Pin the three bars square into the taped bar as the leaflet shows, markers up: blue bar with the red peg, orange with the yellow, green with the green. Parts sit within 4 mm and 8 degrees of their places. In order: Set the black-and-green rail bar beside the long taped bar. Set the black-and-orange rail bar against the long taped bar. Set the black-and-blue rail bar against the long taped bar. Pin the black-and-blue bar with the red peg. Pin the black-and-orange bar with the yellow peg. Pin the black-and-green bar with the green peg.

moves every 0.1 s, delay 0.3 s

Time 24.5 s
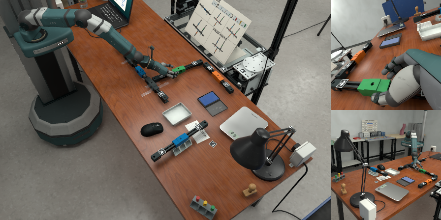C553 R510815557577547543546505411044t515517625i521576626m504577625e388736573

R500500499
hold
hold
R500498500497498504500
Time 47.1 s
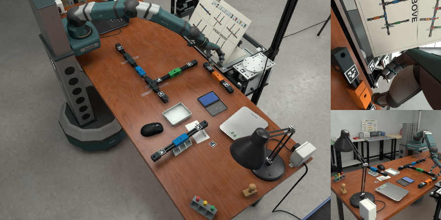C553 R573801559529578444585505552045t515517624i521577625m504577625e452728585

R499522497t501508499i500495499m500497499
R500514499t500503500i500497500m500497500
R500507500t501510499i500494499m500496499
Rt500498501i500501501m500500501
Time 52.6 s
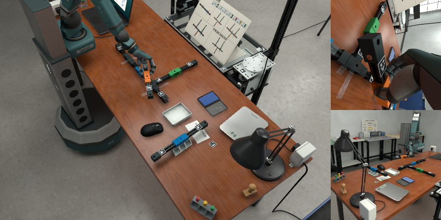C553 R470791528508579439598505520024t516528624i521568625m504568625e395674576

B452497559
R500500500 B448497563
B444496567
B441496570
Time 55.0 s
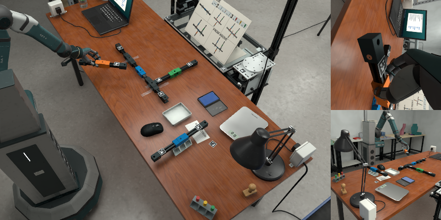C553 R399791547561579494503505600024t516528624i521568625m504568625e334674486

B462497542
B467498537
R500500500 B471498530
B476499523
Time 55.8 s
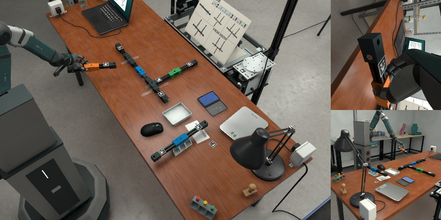C553 R386791538561579511477505597024t516528624i521568625m504568625e340674462

B495499502
R500500500 B488499502
B478499500
B469499495
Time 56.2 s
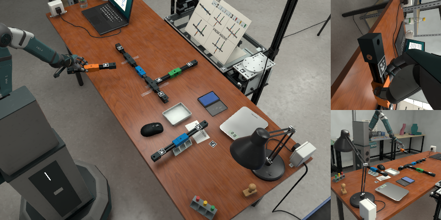C553 R386791537561579512475505597024t516528624i521568625m504568625e341674459

B461500491
B453500490
B446501490
B440501491
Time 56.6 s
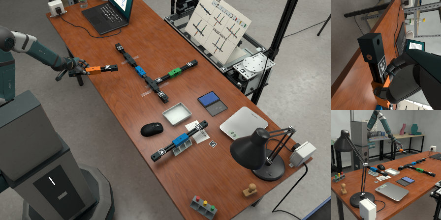C553 R390791530560579513473505596024t516528624i521568625m504568625e346674453

B436502492
B432502493
B430502495
B428502497
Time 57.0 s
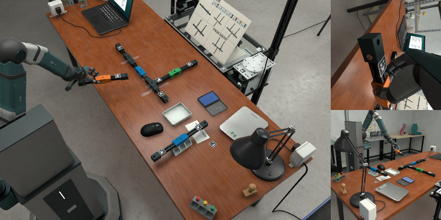C553 R407791513560579512474505596024t516528624i521568625m504568625e362674436

B429502498
B431502499
B435502501
B438501502
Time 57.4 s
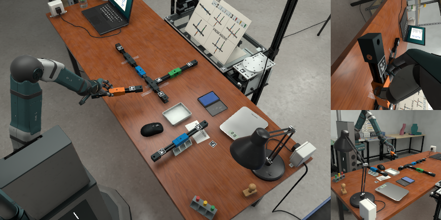C553 R428791490560579512475505597024t516528624i521568625m504568625e382674414

B444501503
B450501502
B458501502
B466501503
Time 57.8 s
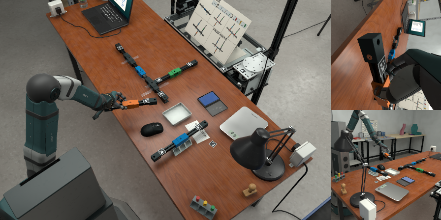C553 R447791469560579512475505597024t516528624i521568625m504568625e401674393

B475501502
B484501502
B492501502
hold
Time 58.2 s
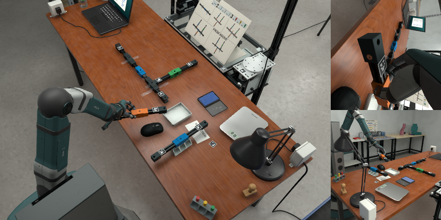C553 R457791457560579512475505597024t516528624i521568625m504568625e413674379

hold
hold
Rt502529489
hold
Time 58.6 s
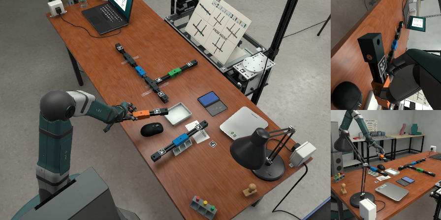C553 R459791454560579512474505597024t516528624i521568625m504568625e416674375

hold
R501496518500499500500 B500500500
R502491538500497500500
R503488553500496500500
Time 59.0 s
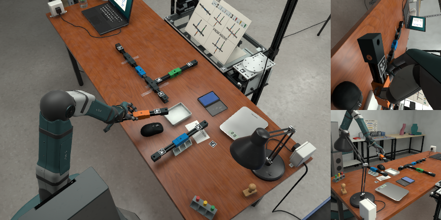C553 R460791454560579512474505597024t516528624i521568625m504568625e416674375

R503487559500496500500
R503486563500496500500
R503485565500496499500
R503485565501496499500
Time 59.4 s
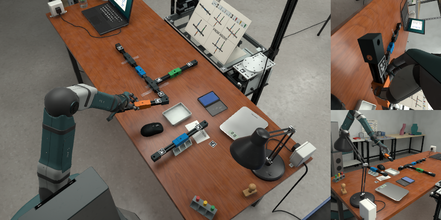C553 R461788471560579514470505595024t516528624i521568625m504568625e417677381

R502485564501497500500
R502486564501497500500
R502486562501497499500
R501488551
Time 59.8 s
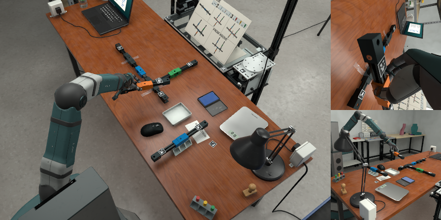C553 R463782498559579517465506594024t516528624i521568625m504568625e419685393

R501491537501498500500
R500494520
hold
R499499501
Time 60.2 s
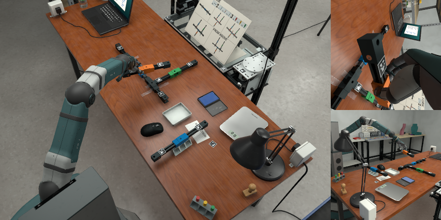C553 R464777522558579519462506592024t516528624i521568625m504568625e421699407

hold
hold
hold
hold
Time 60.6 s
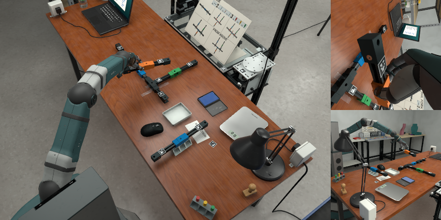C553 R464776525558579519462506592024t516528624i521568625m504568625e422703410

hold
R500499500
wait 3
R484510501500498500500
R466522503501495500500
R453531504501493500500
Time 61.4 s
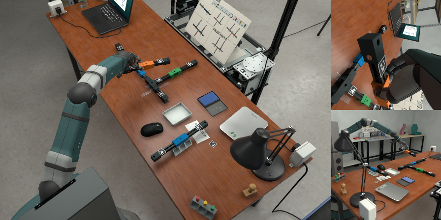C553 R464776525558579520461505592024t516528624i521568625m504568625e422703410

R447534505501492500500
R444537505500492500500
R443538505500492500500
R446538505501492501500
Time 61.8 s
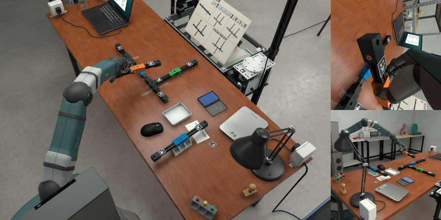C553 R449786527556579524455505589024t516528624i521568625m504568625e418704411

R451538505501493501500
R468537503
R484534501500498500500
R494527500
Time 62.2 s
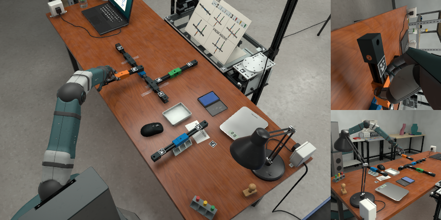C553 R426803530553579531445504583024t516528624i521568625m504568625e409709416

R498519500
R501510502
R504504503
R503502502
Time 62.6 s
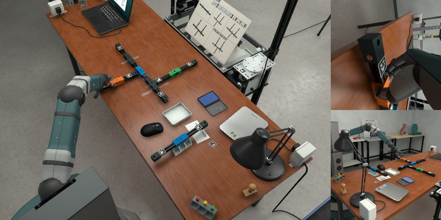C553 R420816530551579533442504582024t516528624i521568625m504568625e406718421

hold
hold
R501500501
R502500501
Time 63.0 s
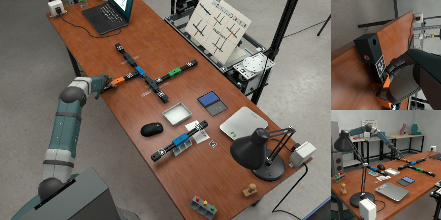C553 R421818531552579533442504582024t516528624i521567625m504567625e407720422

R502500501t504529488i499479492
R503500501
R504500503500501500500
R504500504
hold
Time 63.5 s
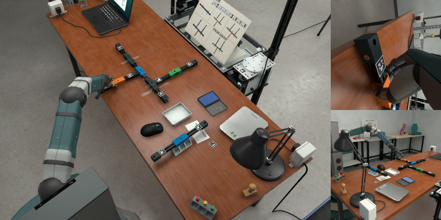C553 R421818532552579533443504582024t516528624i521567625m504567625e407721422

R501500501
hold
hold
R503500502501500499500
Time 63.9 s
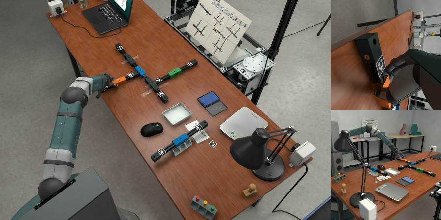C553 R423818533552579532443504582024t516528624i521567625m504567625e407722422

R507500505502499498500
R510500507502499497500
R509499506502499497500
R506499504
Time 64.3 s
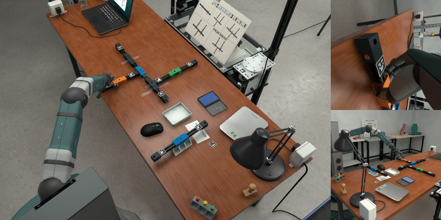C553 R423818533552579533443504582024t516528624i522567625m504567625e408722422

hold
hold
hold
R500500500t501515496i499489497m500495498
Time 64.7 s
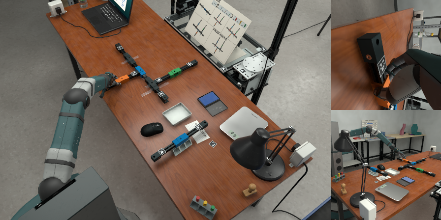C553 R427818536555576535442504581024t517528624i522567625m504567625e409724423

Rt499500500i500499500m500499500
Rt500498500i500502500m500502500
Rt500497500i500504500m500504500
Rt500492500i500508500m500509500
Rt499491500i500507500m500507500
Rt499495500i500503500m500503500
hold
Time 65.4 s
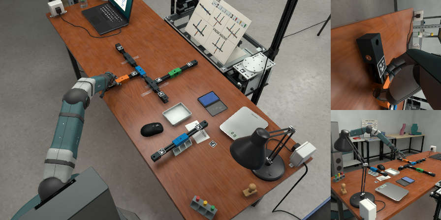C553 R427818536555576535442504581030t516525624i521570625m504570625e409725423

hold
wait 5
R499485500t500499500i500502500m500502500
R499469499
R499459496
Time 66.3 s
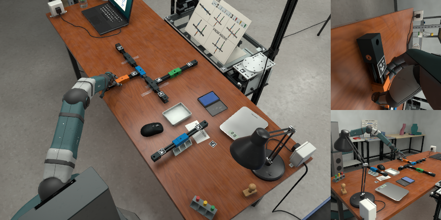C553 R427818536555576535442504581042t515518624i521575625m504575625e409725423

R499459490t500499500
R497464474501499498500
R495469459501498497500
R495477459501498497500
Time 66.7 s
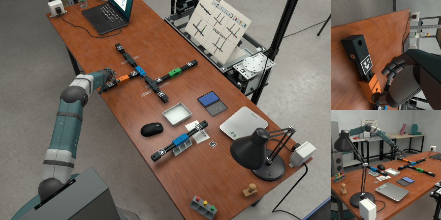C553 R427807535555576536442503581045t515517624i522577625m504577625e409717420

R497485468
R499493483500499499500
hold
R501500500499500500500
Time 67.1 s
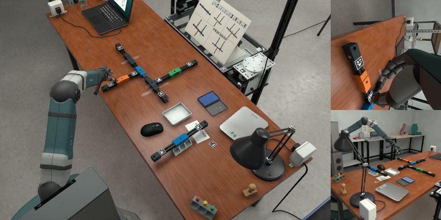C553 R424793521556573539440504580046t515517624i521577625m504577625e407699409

R501501500
hold
hold
B496500500
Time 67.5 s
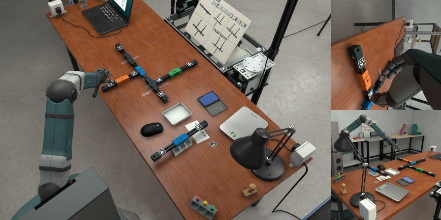C553 R424791517556573539439504579046t515517624i521577625m504577625e407695406

B488500500
B479500499
B470500499
B462500499
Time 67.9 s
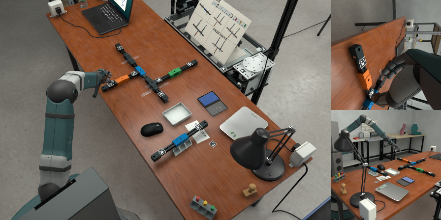C553 R424792517556573539440505580046t515517624i521577625m504577625e407695406

B455500499
B448500498
B442500497
B438500497
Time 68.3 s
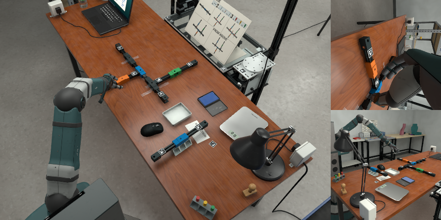C553 R435792506556573538440505580046t515517624i521577625m504577625e415695397

B433500497
B431500497
B429500496
B428500496
